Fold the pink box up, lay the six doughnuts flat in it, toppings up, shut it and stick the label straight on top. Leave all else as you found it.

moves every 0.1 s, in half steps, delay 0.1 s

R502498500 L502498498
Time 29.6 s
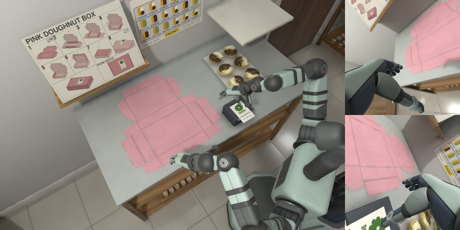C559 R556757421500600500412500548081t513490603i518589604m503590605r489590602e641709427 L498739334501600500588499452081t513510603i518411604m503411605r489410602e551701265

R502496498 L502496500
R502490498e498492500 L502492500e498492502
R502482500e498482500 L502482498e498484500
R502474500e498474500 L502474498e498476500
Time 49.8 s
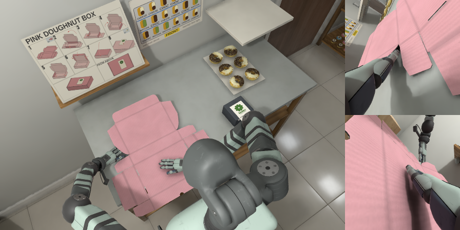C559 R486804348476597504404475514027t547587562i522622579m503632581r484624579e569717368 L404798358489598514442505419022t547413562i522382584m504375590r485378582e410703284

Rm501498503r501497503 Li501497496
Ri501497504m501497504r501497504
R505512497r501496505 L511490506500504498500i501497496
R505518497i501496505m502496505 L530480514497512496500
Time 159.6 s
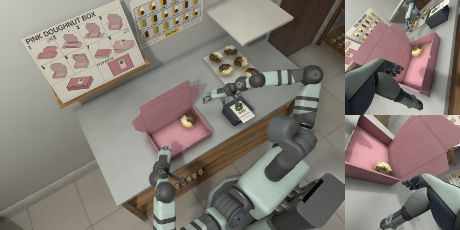C559 R539767426488599502402487515081t513487602i517588605m503592604r490592601e638713420 L480755344502598518493518402079t513507604i518416606m503415606r489414602e479737251

R581488565501502504500
R580492563501502506500
R579500563501502506500
R579506565501502506500
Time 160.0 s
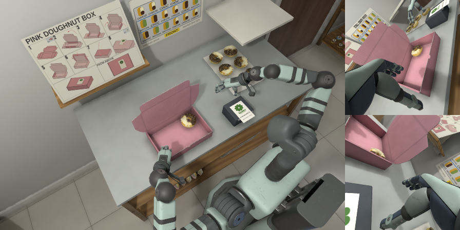C559 R558765443483598503403482517081t513487602i517588604m503592604r490592601e658725418 L480755344502598518493518402079t513507604i518416606m503415606r489414602e479737251

R581506565501504506500
R581508565501504506500e536556495
R580508563501502506500e526552497
R581510565501502506500
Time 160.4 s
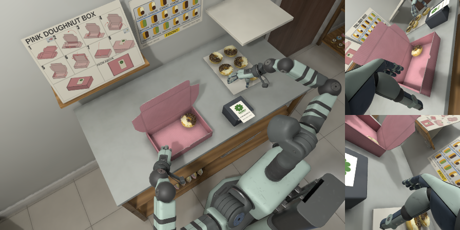C559 R574767456478598504404478519081t513487602i517588604m503592604r490592601e665735417 L480755344501598518493518402079t513507604i518416606m503415606r489414602e479737251

R579508565503502505500
R579508563503502504500
R578514561501502504500
R578522561501504506500
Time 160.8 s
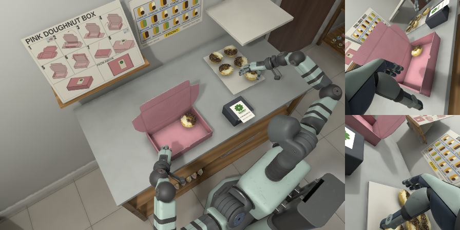C559 R593769472474596505406473520081t513487602i517589604m503592604r490592601e669742415 L480755344501598518493518402079t513507604i518416606m503415606r489414602e479737251

R576530562501504506500
R571532557503502504500
R544518534
hold
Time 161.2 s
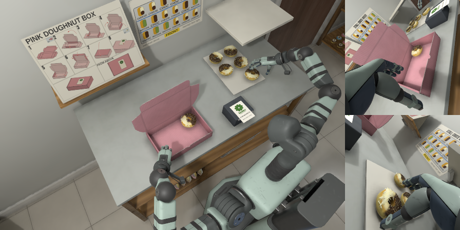C559 R608775484470595507407469521081t513487602i517589604m503592604r490592601e668741416 L480755344501598518493518402079t513507604i518416606m503415606r489414602e479737251

R500496498500500500500
hold
hold
hold
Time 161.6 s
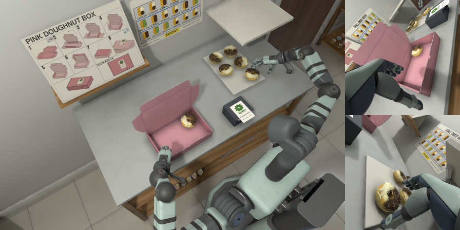C559 R610776486470595507407469521081t513487602i517589604m503592604r490592601e667741417 L480755344501598518493518402079t513507604i518416606m503415606r489414602e479737251

hold
R499498496
R499498494
hold
hold
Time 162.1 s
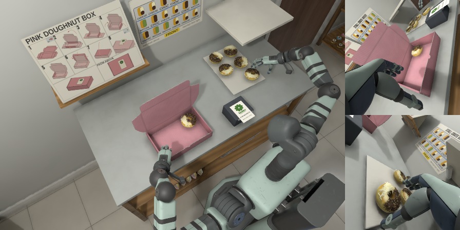C559 R609776485470595507407469521081t513487602i517589604m503592604r490592601e667741416 L480755344501598518493518402079t513507604i518416606m503415606r489414602e479737251

hold
R482516500498500490500t500497498i500505497m500503498r500503498
R463534499496500478500t500494497i500508496m500506497r500506496
R459540500495500477500i500507496
R465538501496500480500i500506496m500503498
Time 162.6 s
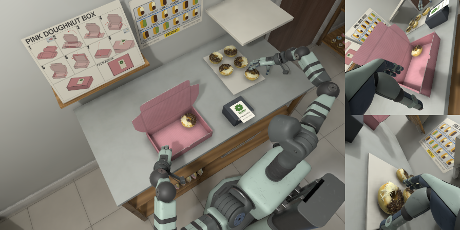C559 R606780485478597505405477522081t513484600i517592603m503595602r490595599e665739418 L480755344501598518493518402079t513507604i518416606m503415606r489414602e479737251

R480536500497500486500i500504497
R490532500498500490500
R496518499
Ri501503497
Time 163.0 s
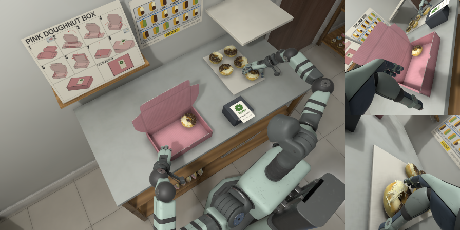C559 R601788486489599502403489522081t513481599i517594602m503597601r490598597e659736421 L480755344501598518493518402079t513507604i518416606m503415606r489414602e479737251

Ri501503497
hold
Ri500503497
Ri500503497
Rt495499500i500496502m500488504r500486505
Rt496507504m500487504r500484505
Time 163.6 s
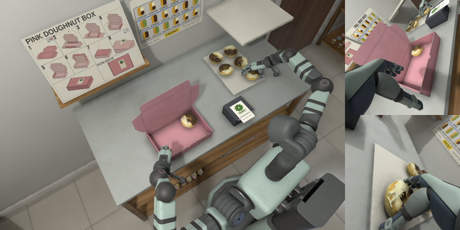C559 R600789486490599502403490522081t513481599i517594602m503597601r490598598e659736421 L480755344501598518493518402079t513507604i518416606m503415606r489414602e479737251

Rt498515505m500487503r500485503
Rt501516505i500498501m500492502
Rt501511502m500496501
hold
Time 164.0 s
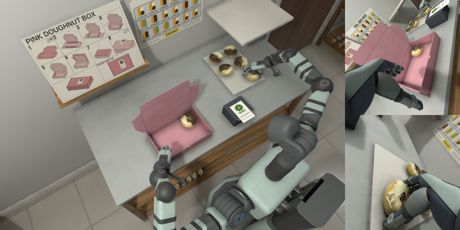C559 R600789486490599502403490522081t510493604i518590604m503583605r490581602e659736421 L480755344501598518493518402079t513507604i518416606m503415606r489414602e479737251

hold
hold
hold
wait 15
R502462498
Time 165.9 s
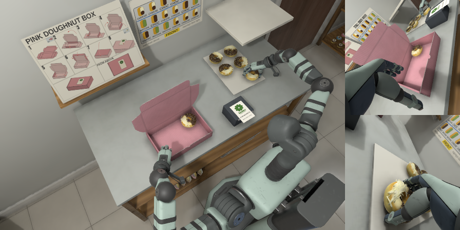C559 R600789486490599502403490522076t511497604i518589604m503582605r490581602e659736421 L480755344501598518493518402079t513507604i518416606m503415606r489414602e479737251

R500426498
R492414491
R484422481
R464438463
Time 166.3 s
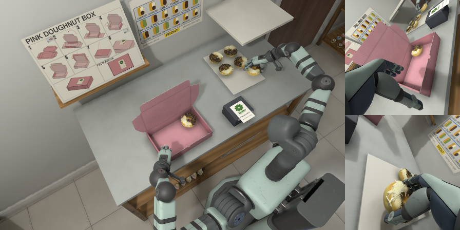C559 R599775485490599502403489522076t511497604i518589604m503582605r490581602e657730421 L480755344501598518493518402079t513507604i518416606m503415606r489414602e479737251

R443456442500498500500
R432472430
R430480429500498502500e506508499
R428486427500496502500
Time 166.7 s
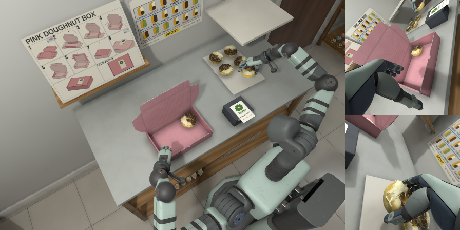C559 R586766473490599502403490521076t511497604i518589604m503582605r490581602e659728419 L480755344501598518493518402079t513507604i518416606m503415606r489414602e479737251

R428492427
R425494426500498502500
R425494426500498502500
R427494425500496500500
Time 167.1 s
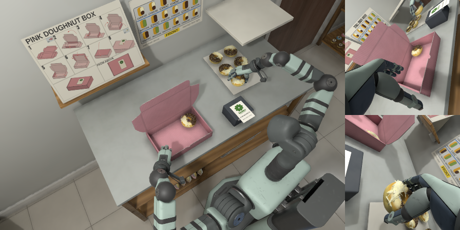C559 R570765457489599502403489519076t511497604i518589604m503582605r490581602e658727419 L480755344501598518493518402079t513507604i518416606m503415606r489414602e479737251

R428494427
R428498427500498502500
R428502427500498502500
R430510429500496502500e449480511
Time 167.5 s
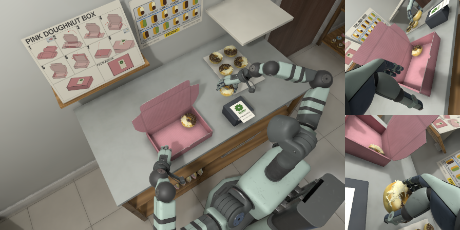C559 R553764441489599502402489517076t511497604i518589604m503582605r490581602e651721420 L480755344501598518493518402079t513507604i518416606m503415606r489414602e479737251

R432516428e443482512
R432512428498496500500
R432502426500494500500
R433492424500492500500
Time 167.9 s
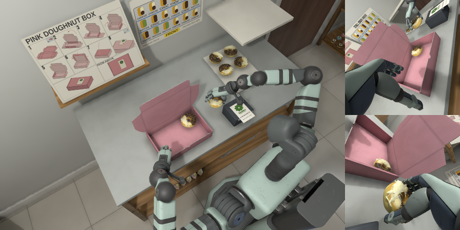C559 R537767425489599502402489514076t511497604i518589604m503582605r490581602e638716422 L480755344501598518493518402079t513507604i518416606m503415606r489414602e479737251

R433488424500490500500
R428490431500490500500
R424496438500488500500e412486488
R416504448500486500500
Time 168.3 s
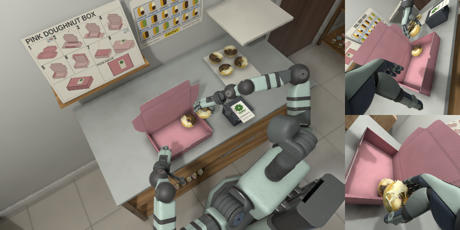C559 R521765409489599501401489507076t511497604i518589604m503582605r490581602e621708419 L480755344501598518493518402079t513507604i518416606m503415606r489414602e479737251

R412512459500486500500
R408514462500484500500
R408514462500484502500
R408512462500486502500
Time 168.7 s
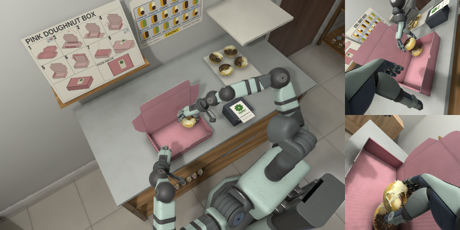C559 R501768400490600500401490495076t511497604i518589604m503582605r490581602e600708415 L480755344501598518493518402079t513507604i518416606m503415606r489414602e479737251

R417512464500486502500
R450506478
R486500493
hold
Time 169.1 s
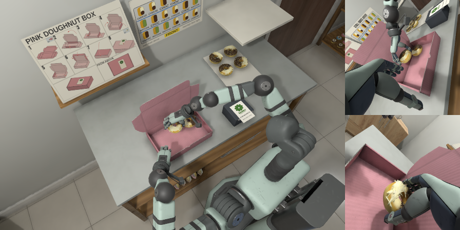C559 R486770393490599499401490488076t511497604i518589604m503582605r490581602e584711409 L480755344502598518493518402079t513507604i518416606m503415606r489414602e479737251

hold
hold
hold
R502500502
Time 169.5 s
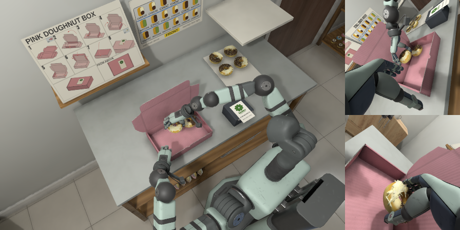C559 R486770393489599499401489488076t511497604i518589604m503582605r490581602e584711409 L480755344501598518493518402079t513507604i518416606m503415606r489414602e479737251

R505498503
hold
R504498501
hold
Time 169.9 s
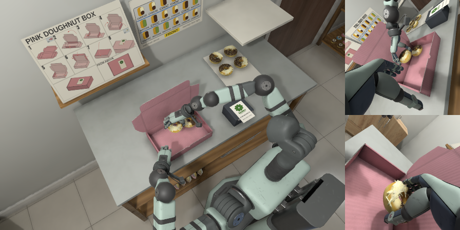C559 R486770394489599499401489488076t511497604i518589604m503582605r490581602e584711409 L480755344502598518493518402079t513507604i518416606m503415606r489414602e479737251

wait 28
R502504502
R504530518500496500500
R503558534e493542526
R502564530
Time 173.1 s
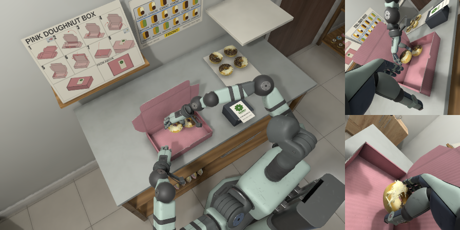C559 R486773395490599499401490487076t511497604i518589604m503582605r490581602e584713410 L480755344502598518493518402079t513507604i518416606m503415606r489414602e479737251

R502556512
R502546502500498500500
R502540498
R500528502
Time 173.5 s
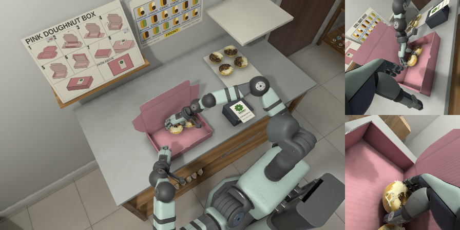C559 R486786399490599499402490486076t511497604i518589604m503582605r490581602e582720414 L480755344502598518493518402079t513507604i518416606m503415606r489414602e479737251

R500514508
R498504509
R497500507
R499498504
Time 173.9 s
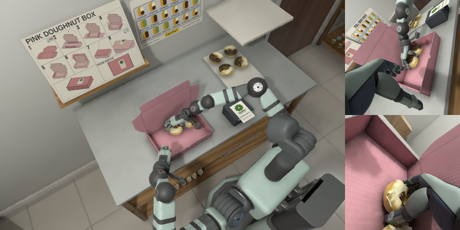C559 R485791401490599499402490485076t511497604i518589604m503582605r490581602e581723414 L480755344502598518493518402079t513507604i518416606m503415606r489414602e479737251

hold
hold
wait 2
Rt502495500i500497501m500505500r500507500
Rt503491499i500501500m500509500r500509500
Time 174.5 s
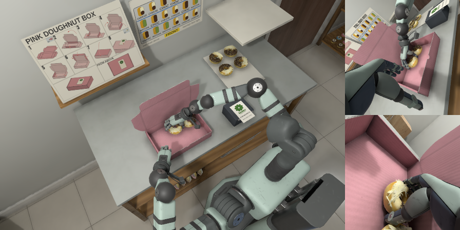C559 R485791401490599499402490485078t511495604i518589604m503583605r490583602e581723414 L480755344502598518493518402079t513507604i518416606m503415606r489414602e479737251

Rt503489497i500503498m500512498r500510499
Rt501492497m500506498
Rt500495498m500501499
Rt499499500i500504498
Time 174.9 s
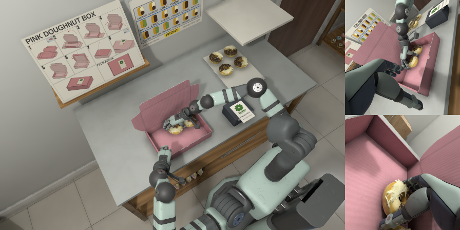C559 R485790401490599499402490485081t514485601i517589604m503593604r489592601e581723414 L480755344502598518493518402079t513507604i518416606m503415606r489414602e479737251

R506478501t499503501
R508442500i501504497
R513416501500502500500i500503498
R519412502500504500500t499501500i500502499
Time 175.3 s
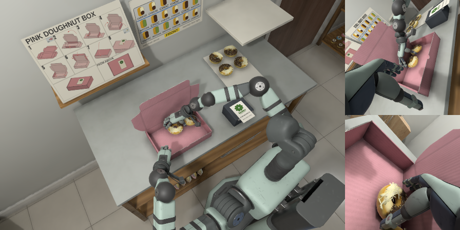C559 R486782401490599499402490485081t513487602i518589604m503592604r489592601e582720414 L480755344502598518493518402079t513507604i518416606m503415606r489414602e479737251

R541430510500512500500e542466504
R572456520500524500500
R593472526500532500500
R601478526500536500500
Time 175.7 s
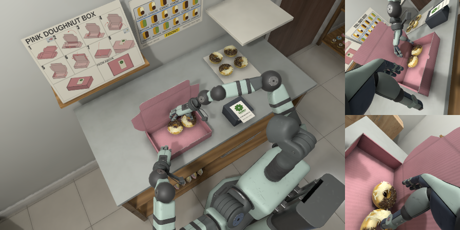C559 R500769405489599500401489502081t512488602i517588605m503592604r489592601e597709415 L480755344502598518493518402079t513507604i518416606m503415606r489414602e479737251

R604482527500538500500
R602484530500538500500
R596488537500538500500
R586494550500538500500e564498505
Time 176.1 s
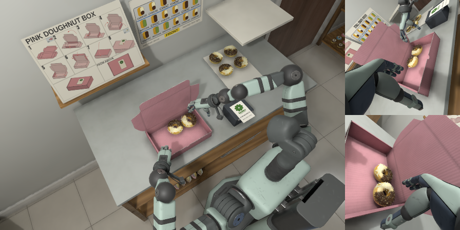C559 R519766411489599503404489527081t512488602i517588605m503592604r489592601e612705416 L480755344502598518493518402079t513507604i518416606m503415606r489414602e479737251

R576502562500538500500e555508507
R570510569502538500500e546510507
R565508574502536502500
R559500580502534502500
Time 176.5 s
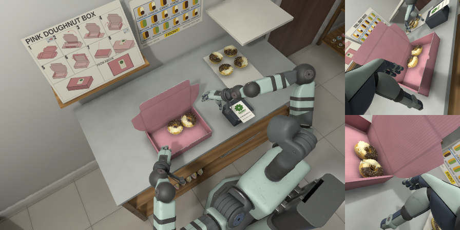C559 R535767425490599507416488553081t512488602i517588605m503592604r489592601e626706417 L480755344502598518493518402079t513507604i518416606m503415606r489414602e479737251

R554494585505534503500
R547488590507532505500
R542492595509528504500
R540504596509528504500
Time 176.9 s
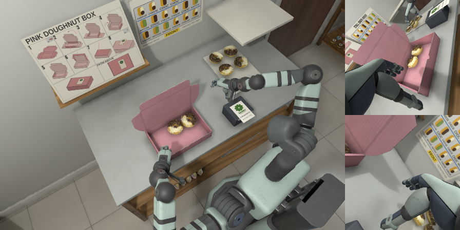C559 R547765445489599513432484572081t512488602i517588605m503592604r489592601e634709418 L480755344502598518493518402079t513507604i518416606m503415606r489414602e479737251

R540512596509530504500e511526516
R541512598509530506500
R543514597508530507500
R542518595509528504500
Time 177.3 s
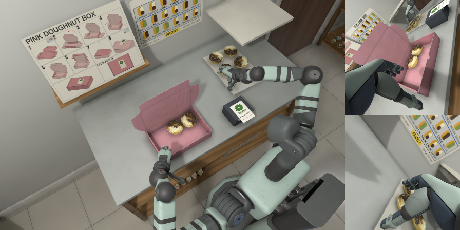C559 R555768467489597521451476584081t512488602i517588604m503592604r489592601e637714421 L480755344501598518493518402079t513507604i518416606m503415606r489414602e479737251

R540526592509528504500
R537540588509528506500
R528536566507520505500
R514516530
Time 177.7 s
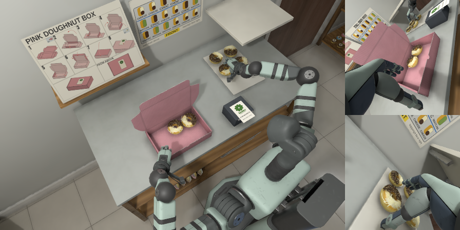C559 R564775487491595529470470591081t512488602i517589604m503592604r489592601e636719424 L480755344501598518493518402079t513507604i518416606m503415606r489414602e479737251

hold
hold
hold
R502500500500502500500
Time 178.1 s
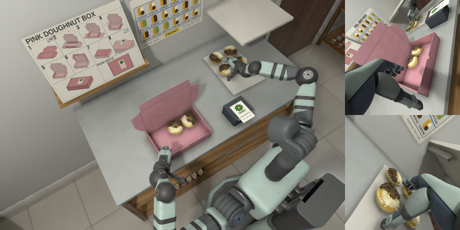C559 R565776489491595530472469591081t512488602i517589604m503592604r489592601e636720425 L480755344501598518493518402079t513507604i518416606m503415606r489414602e479737251

R500504502498502500500t500498499i500504498m500501499r500501499
R493516516489500498500t500495497i500509495m500505497r500505497
R486530531480500494500t500494497i500510495m500506497r500505497
R485538536478500492500m500504498r500504498
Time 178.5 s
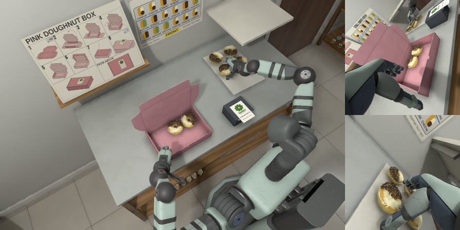C559 R564778492493597524472475593081t513484600i517592603m503595602r489595599e634720425 L480755344501598518493518402079t513507604i518416606m503415606r489414602e479737251

R486538531480500494500
R492536522487500497500
R498532511491500498500i501504497
R501518504
